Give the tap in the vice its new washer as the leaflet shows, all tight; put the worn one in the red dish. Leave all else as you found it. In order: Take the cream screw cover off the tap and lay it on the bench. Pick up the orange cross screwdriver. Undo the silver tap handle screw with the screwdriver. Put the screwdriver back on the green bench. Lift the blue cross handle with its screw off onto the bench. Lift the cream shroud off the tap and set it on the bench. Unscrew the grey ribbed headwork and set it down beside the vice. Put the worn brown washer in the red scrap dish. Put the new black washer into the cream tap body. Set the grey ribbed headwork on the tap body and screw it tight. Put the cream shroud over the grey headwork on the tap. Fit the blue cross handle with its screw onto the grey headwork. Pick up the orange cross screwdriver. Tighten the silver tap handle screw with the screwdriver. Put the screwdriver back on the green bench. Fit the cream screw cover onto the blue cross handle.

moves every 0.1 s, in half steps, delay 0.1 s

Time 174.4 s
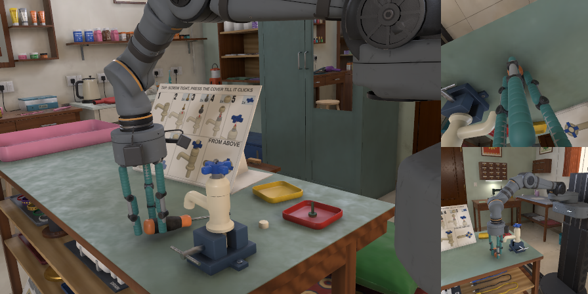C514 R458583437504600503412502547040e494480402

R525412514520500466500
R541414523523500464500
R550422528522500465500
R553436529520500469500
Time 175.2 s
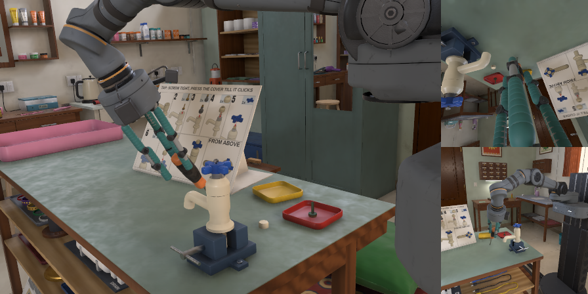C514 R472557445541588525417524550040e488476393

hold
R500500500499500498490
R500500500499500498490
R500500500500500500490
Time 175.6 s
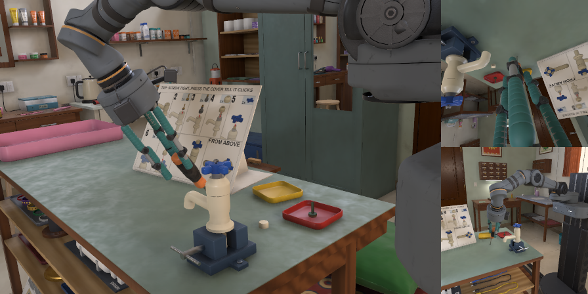C514 R472557445541588525417525550039e488477393

hold
hold
hold
R503496500498500501500
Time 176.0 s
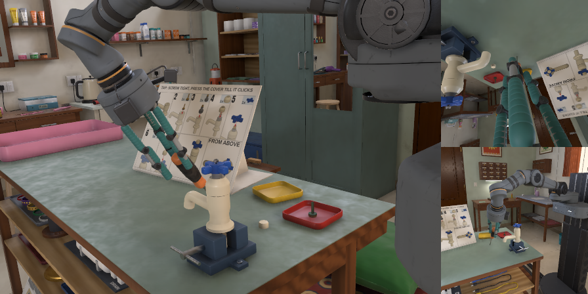C514 R472557445541588525417525550038e488477393

R508480504493500510500
R516460508485502520500
R523454515477502529500
R526460516470502534500
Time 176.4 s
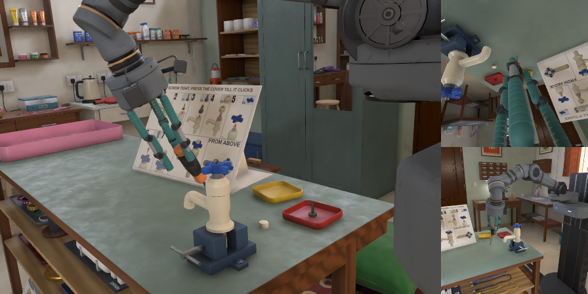C514 R474551446532593518415520549038e493469395

R526470516470502537500
R523476515471502535500
R523480515471502535500
R522486517473502534500
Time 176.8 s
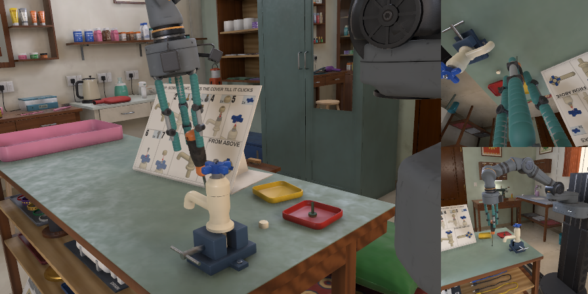C514 R480545450507600497412507547038e509460406

R514492512482502523500
hold
R498500497
hold
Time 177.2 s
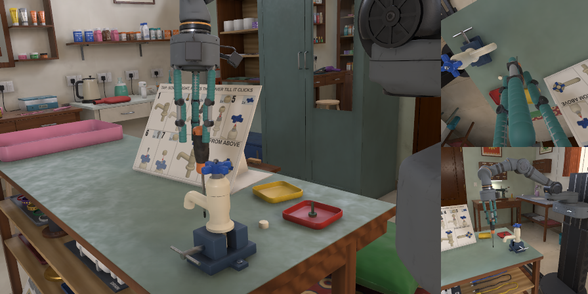C514 R482544452493599486412500547038e519460413

hold
R504504502
R501510502
R499512498
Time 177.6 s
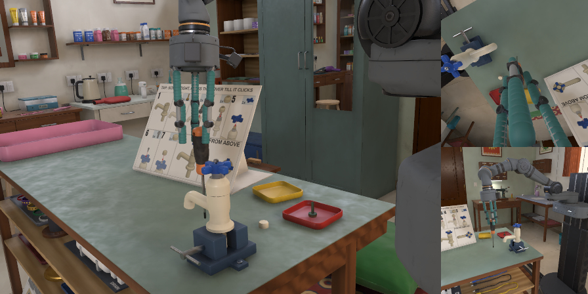C514 R482544452493599486412500547038e518460413

R499510498
R500510500
R500512500
R500500500
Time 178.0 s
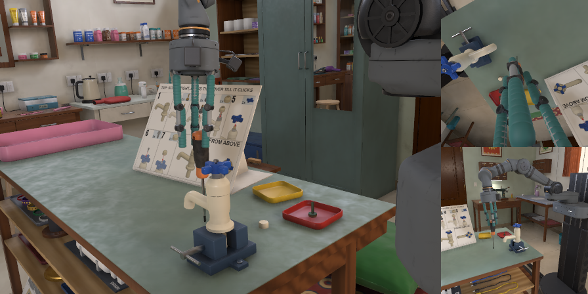C514 R482546452493599487412500547038e518460413

hold
hold
hold
hold
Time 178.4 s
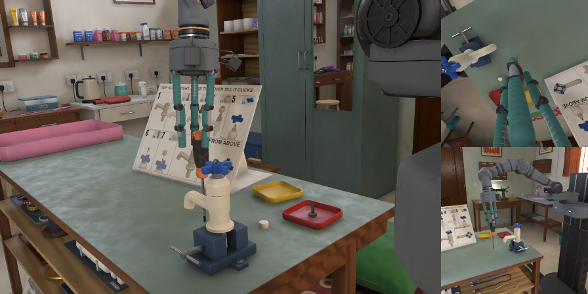C514 R482546452493599487412500547038e518460413

hold
R501508502
R500514500
R496516498508500497500
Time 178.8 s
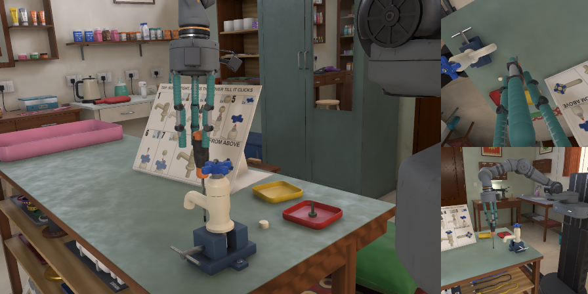C514 R482546452493599487412500547038e518460413

R493516497513500493500
R490518497516500491500
R489516498516500491500
R494516502511498495500
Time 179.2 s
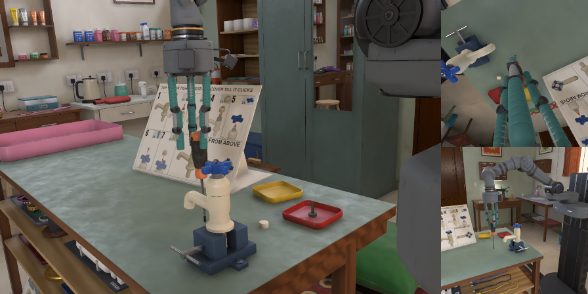C514 R481546450498600495412500547038e516457409

R498514504506498498500
hold
hold
R499498506
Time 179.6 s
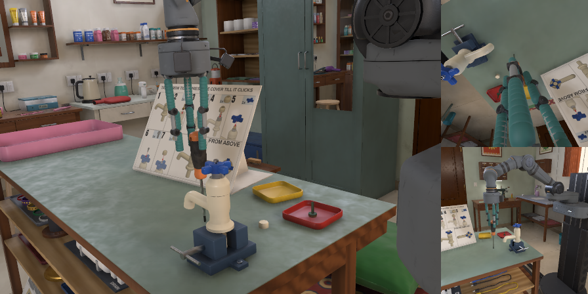C514 R481547450500600498412500547038e514455406

R499480506503500500500
R500464503
R500458497502500499500
R499474498
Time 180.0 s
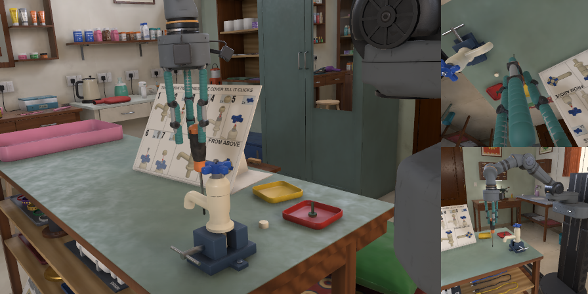C514 R481542451499600500412499547038e515453405

hold
R500502500
hold
hold
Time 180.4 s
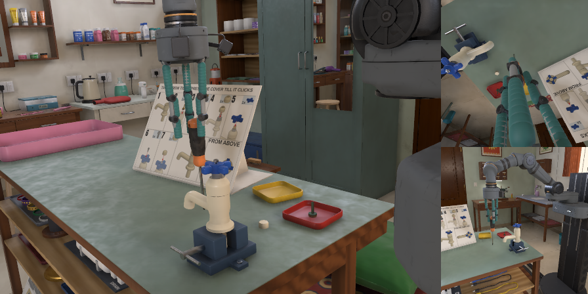C514 R480540451500600500412500547038e515453405

R501470492
R503440480
R506414471500502500500
R509404464
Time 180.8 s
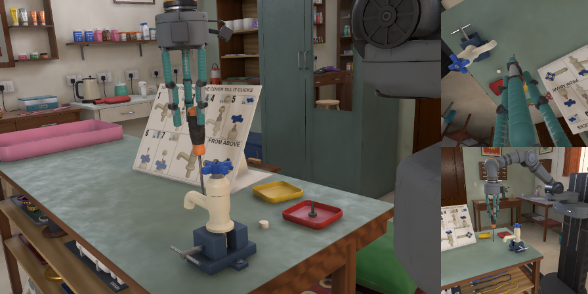C514 R481531448500600500412500547038e517449402

R511406457
R513410449499502498500
R514414441
R516418432
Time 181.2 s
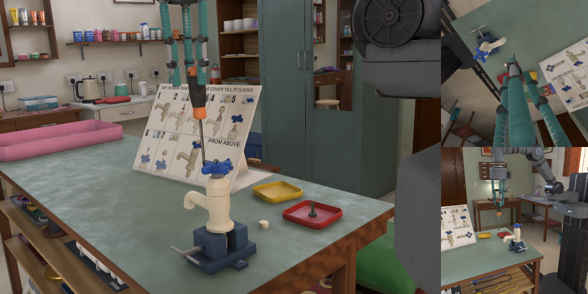C514 R483511438499600501413499549038e521440394

R517432421
R519448413499502498500
R520470414
R519488420
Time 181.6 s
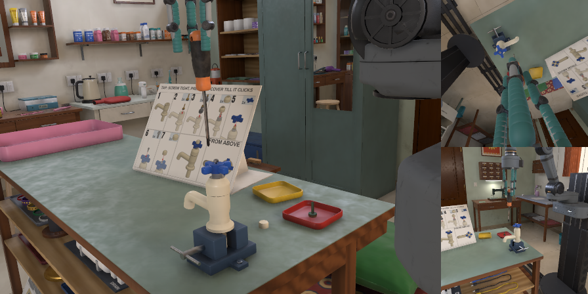C514 R487497421499600501413498550038e528431380

R514508444
R508520467
R504516485
R501506494
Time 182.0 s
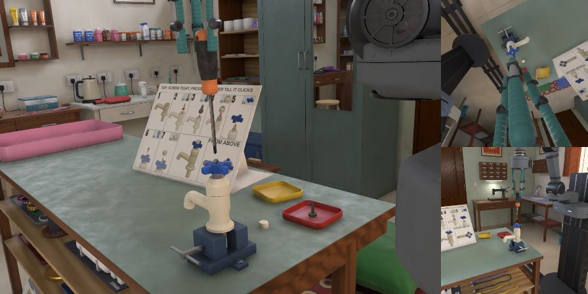C514 R490499411500600501413500550038e533427371

hold
hold
R499504498
R499510498
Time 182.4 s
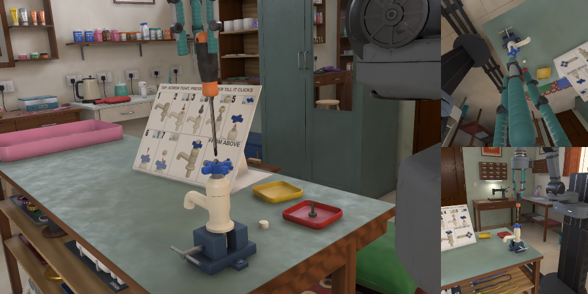C514 R490499410500600500413500549038e533427370

R499514498
R498512501500508500500e492500496
R496508508500550500500e483504497
R492508516500594500500e477506502
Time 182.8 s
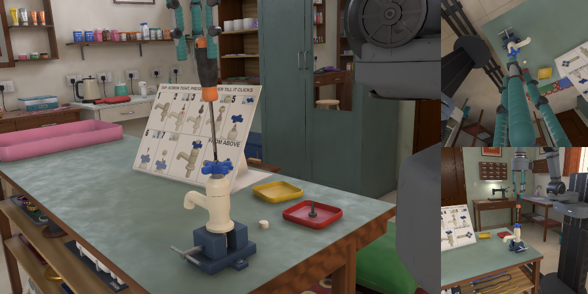C514 R489501410499600500417499555038e533427370

R492508520499616498500
R496508522499620498500
R502508523500618500500
R506508523500620500500
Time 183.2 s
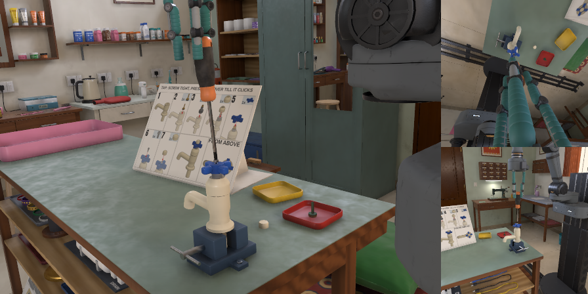C514 R488501415500600500486500599038e528428371

R511508519500620500500
R514508517500618500500
R518506512500620500500
R519506509502620499500
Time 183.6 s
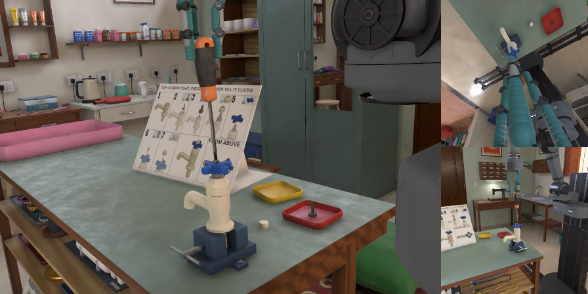C514 R491501419499600500568500574038e526429372

R520508503500620497500
R522508499499620498500
R521506495500618500500
R519506489502618499500
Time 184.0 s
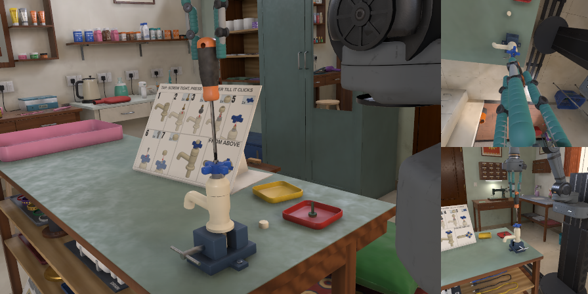C514 R496501420499600500600501493038e527429370

R514506485500620497500
R512506482500620497500
R508508480499620498500
R504508478500620500500
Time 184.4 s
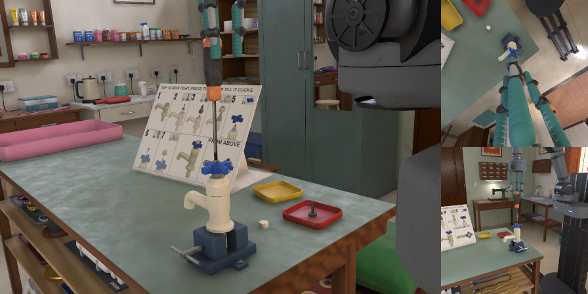C514 R499501416500600500558500418038e527428365

R498508477499618498500
R492508479499618498500
R489506481499618498500
R486506483499610498500
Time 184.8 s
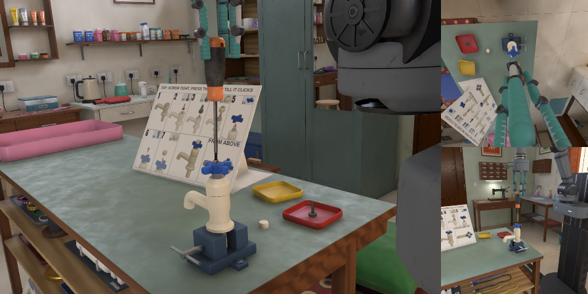C514 R499501411499600501473500404038e526428359

R490506490499570498500
R496506498499526498500
R500506500
hold
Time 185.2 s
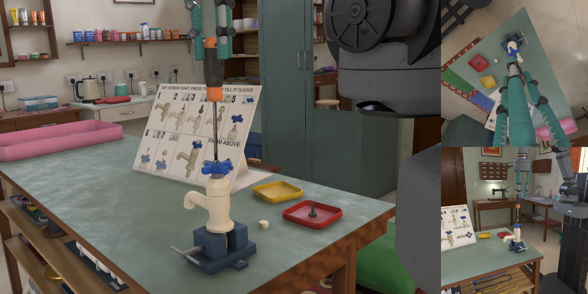C514 R497501410500600501436501423038e525428357

hold
R500500500
R501492502497492500500
R507490507497452500500e499502508
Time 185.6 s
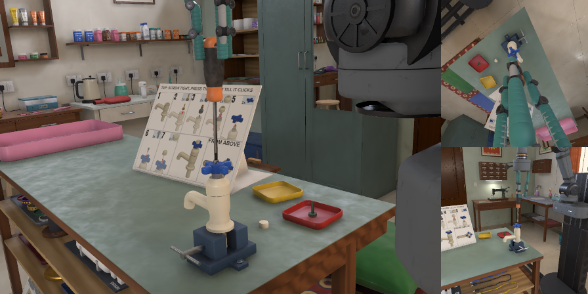C514 R497501410500600501437500423038e525428357

R513492515500408500500e504500512
R513496518500386500500e509498516
R508498521500382500500
R502500523498382501500
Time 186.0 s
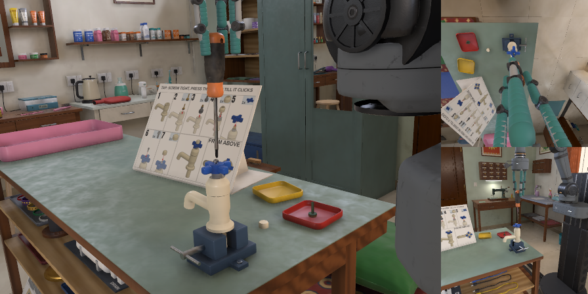C514 R499500413500600500499500400038e526428360

R497500524498382501500
R493500522500382503500
R488500518500382503500
R483500514501382502500
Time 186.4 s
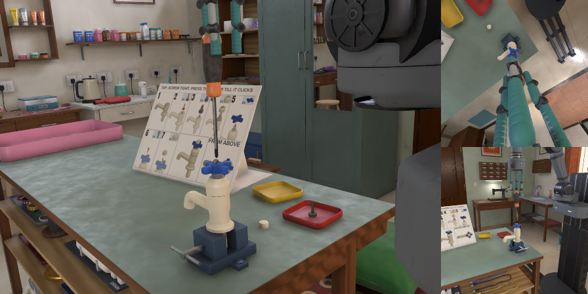C514 R498500418500600500577500437038e527428366

R479498512500384500500
R479498508498382501500
R478500503498382501500
R479502498498384501500
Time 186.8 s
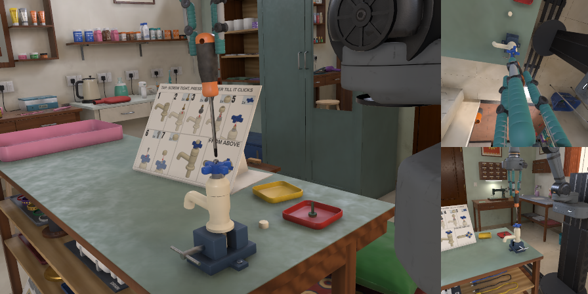C514 R494500420501600500598499520038e527429371

R480500492498384501500
R481500487498382501500
R484500484498382501500e500498497
R489500481498382501500
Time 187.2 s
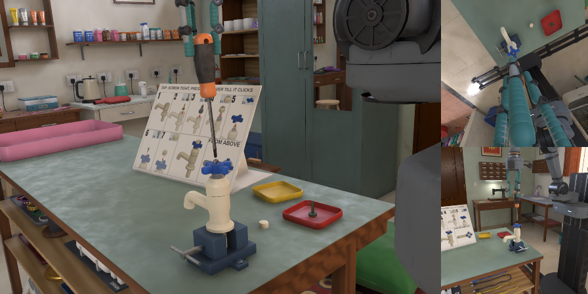C514 R490500418500600500546500589038e527429373

R492500479498384501500
R497498478498382501500
R504500478497382500500
R509500479499384498500
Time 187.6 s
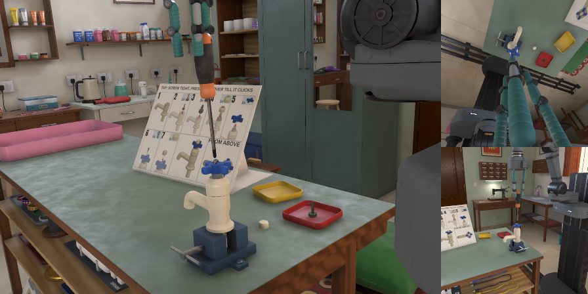C514 R488500413500600500460500592038e529428371

R510500480500392500500
R506498488498432501500
hold
hold
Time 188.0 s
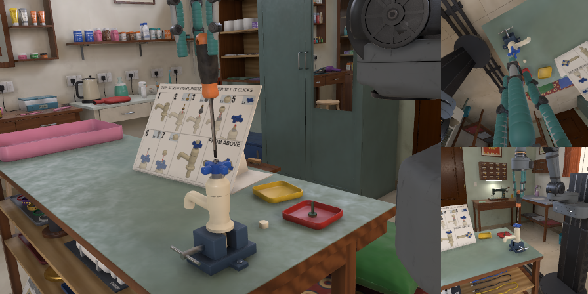C514 R490500410500600500414500550038e534427370

R500502500500500500500
hold
hold
R501502502
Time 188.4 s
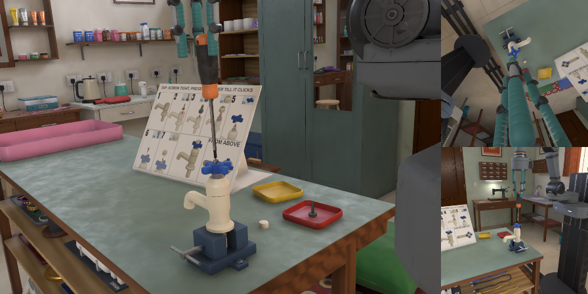C514 R490500410499600500414500550038e534427371

R501504504
R500508503
R500510503502506499500
R496508508502548499500
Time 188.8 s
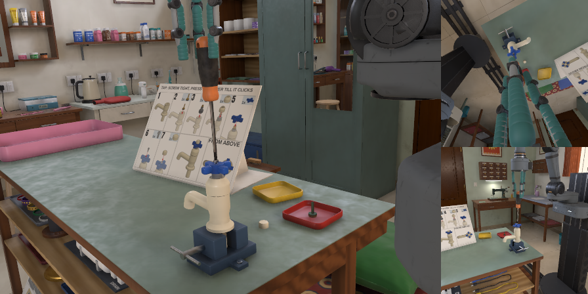C514 R490501411500600500414500551038e534427371

R492508516502594499500
R492506523500614500500
R496506522500618500500
R502506523502620499500
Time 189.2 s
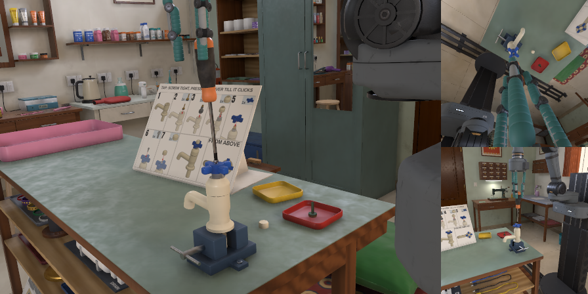C514 R488501414500600500464500593038e530428372

R506506523502620499500e482506498
R511506519502618499500
R514506517502620499500
R518506514502620499500
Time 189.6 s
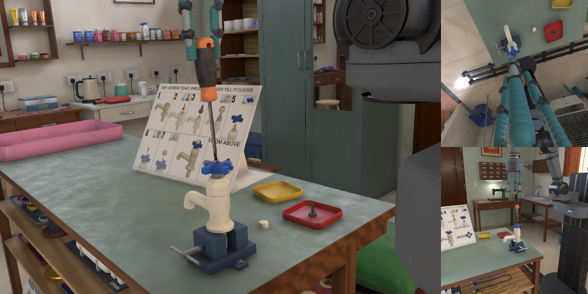C514 R490501418500600500550501587038e527429373

R520506510502620499500
R521506505502618499500
R522506499503618498500
R521506495502618496500
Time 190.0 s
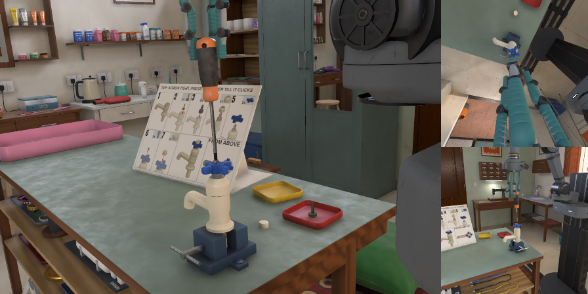C514 R495502420499600499599501515038e527429371

R519506492500618497500
R516506488500620497500
R513506483500620497500
R508506480500618497500
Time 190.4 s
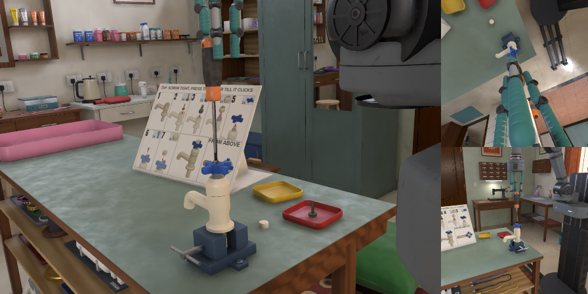C514 R499502418499600499574500433038e527428367

R502506479500618497500
R498506480500618497500
R495506479500618497500
R490506483500620497500
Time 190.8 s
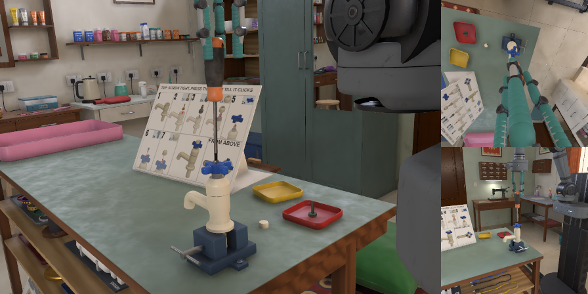C514 R499502413499600500495500400038e527428361

R488504487499612498500
R493498493499570498500
R499492498499518498500
R507488507500454500500
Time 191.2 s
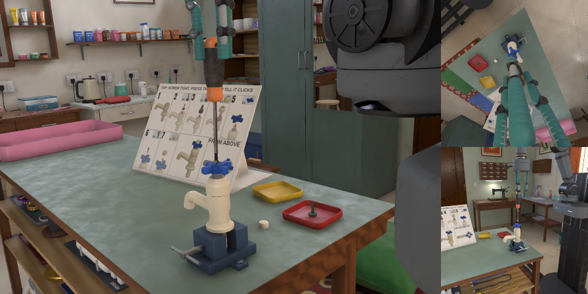C514 R497501410500600500437500423038e525428358

R512490513500406500500
R511496519500386500500
R508500521498384501500e503502518
R502500520498384501500
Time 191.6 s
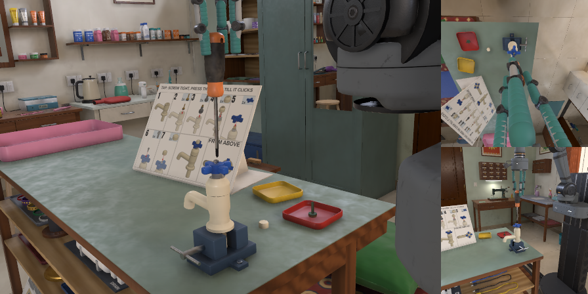C514 R499500413500600500500500400038e527428361

R497500520500382500500
R492500520501382502500
R488500521500384503500
R484500516498382501500
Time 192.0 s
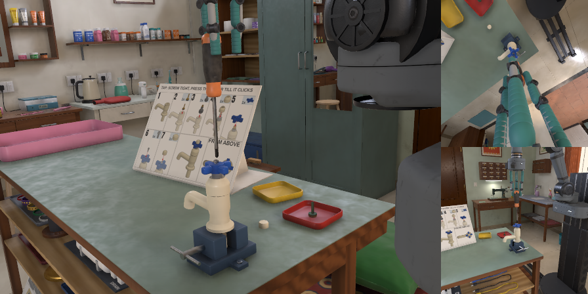C514 R498500418500600500577500436038e527428366

R482500513500382500500
R480500507500382503500
R478500501498382501500
R479500498498384501500
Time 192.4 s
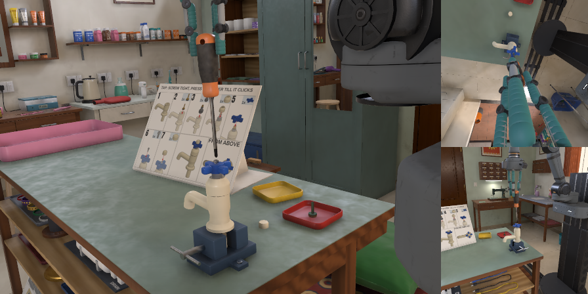C514 R494500420500600500598500520038e527429371

R479500495498382501500
R482500488498382501500
R486498483498382501500
R489498481498382501500
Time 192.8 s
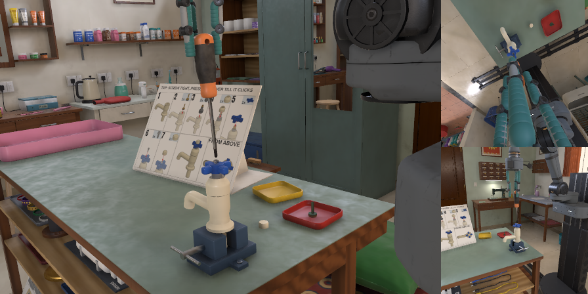C514 R490500418500600500546500589038e527429373

R492500479498384501500
R497500478498384501500
R502500479498382501500
R508500480500382500500
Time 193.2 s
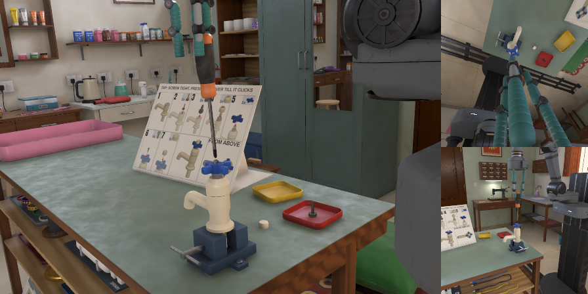C514 R488500414500600500461500592038e530428372

R512500482499392498500e516496491
R506498488499432498500
R501500494497476500500
hold
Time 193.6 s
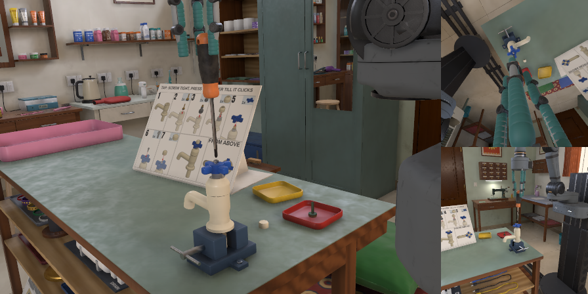C514 R490500410500600500414500551038e534427371

R501500502500500500500
hold
R499504498
R499508498
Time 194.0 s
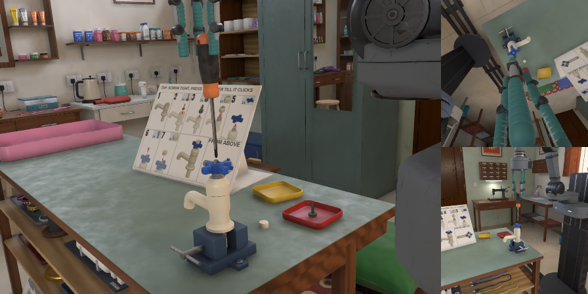C514 R490500411500600500414500550038e534427371

R498510501
R500510503500506500500
R496508508500548500500
R492506516502594499500
